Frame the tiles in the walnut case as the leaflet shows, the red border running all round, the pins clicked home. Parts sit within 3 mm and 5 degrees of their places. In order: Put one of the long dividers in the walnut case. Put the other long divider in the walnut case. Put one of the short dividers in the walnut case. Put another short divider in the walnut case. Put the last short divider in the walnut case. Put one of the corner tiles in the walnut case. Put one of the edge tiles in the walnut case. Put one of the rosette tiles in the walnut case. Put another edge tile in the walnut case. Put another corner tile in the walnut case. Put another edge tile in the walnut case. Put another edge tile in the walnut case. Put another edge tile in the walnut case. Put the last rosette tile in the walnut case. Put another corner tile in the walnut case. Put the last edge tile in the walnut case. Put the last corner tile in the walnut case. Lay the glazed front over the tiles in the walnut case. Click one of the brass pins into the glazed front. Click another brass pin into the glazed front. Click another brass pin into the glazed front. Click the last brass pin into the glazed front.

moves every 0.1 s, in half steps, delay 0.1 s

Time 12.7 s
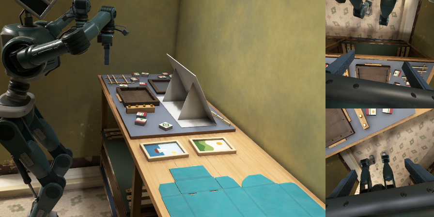C523 R444608638500600501514500401110e426573567 L402607693500600499486501599110e387565766

hold
B500501497
B501503489
B503506479
B505509468
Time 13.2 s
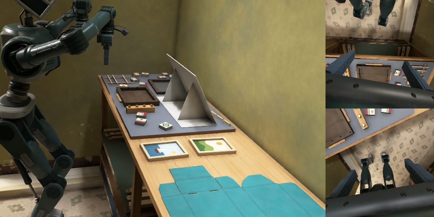C523 R444608636500600501512500401110e425573567 L403607692500600499488501599110e388565766

B506512458
B508514449
B509517441
B510519434
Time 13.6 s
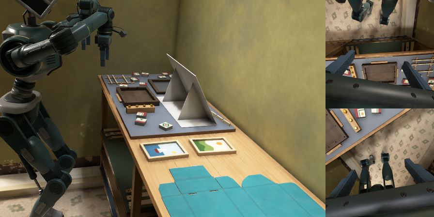C523 R442608627501600501496501400110e412573561 L411607689500600499504501600110e409565763

B511520429
B512520424
B512521422
B512522421
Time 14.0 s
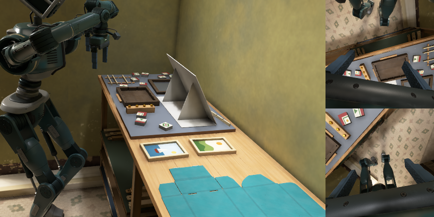C523 R439608616501600500476501403110e398573558 L420607683500600499523501597110e429565758

B512522421
B512521422
B511521425
B511520430
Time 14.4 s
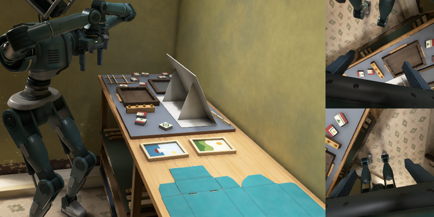C523 R431608604501600500454501411110e378573557 L429607673500600499545501589110e455565744

B510518436
B509516442
B507513451
B505511460
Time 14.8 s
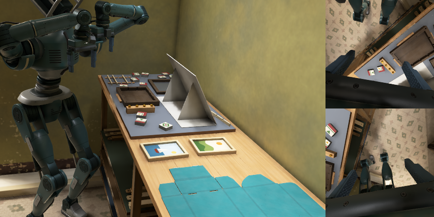C523 R423608595501600500437501422110e359573561 L435607663500600499563501578110e477565724

B504508470
B503505480
B501503491
hold
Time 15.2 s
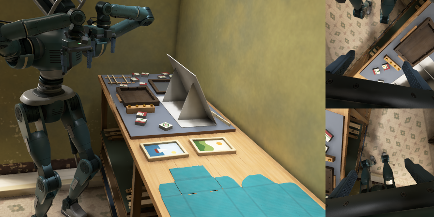C523 R419608593501600500432501427110e353573562 L436607660499600499568501574110e482565718

hold
hold
hold
hold
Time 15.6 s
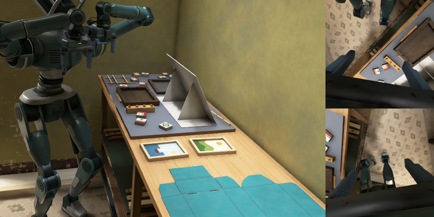C523 R419608593501600500432500427110e353573563 L436607660500600499567501574110e482565719

hold
L508500507499498503460
L517502516498494505460
L532504530499486512460
L548506543500480516460
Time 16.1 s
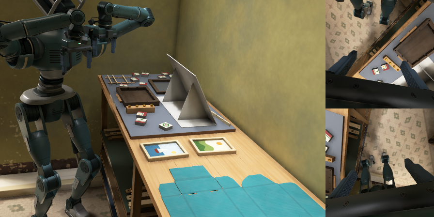C523 R419608593501600500432501427110e353573563 L438608663497600499565503576092e484569725

L563508555497476520460
L574506562496472522460e493568615
L578506565494470523460e481570617
L578506565493470524460e472568604
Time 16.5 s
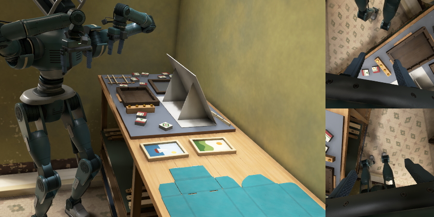C523 R420608593501600500432501427110e353573563 L453609675481598494548514587056e483584748

L578508565492468523467
L580508564491468521500
L579506562488470520500
L579506562488470520500
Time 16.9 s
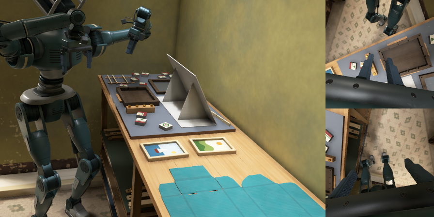C523 R420608593501600500432501427110e353573563 L470611689467593481523527594020e475597766

L581506563487468518500
L581506566486466516500
L579508567485464515500
L576512570488462511500
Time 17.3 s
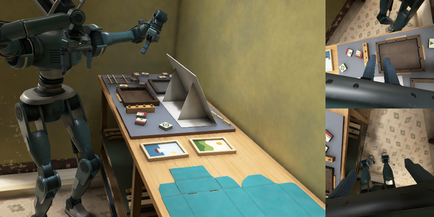C523 R420608593501600500432501427110e353573563 L487612703462584463495538592019e466603775

L569516579493458504500e464528526
L557522585498452496500e459538529
L541536585514442488500e447540533
L534552584526434486500e437524536
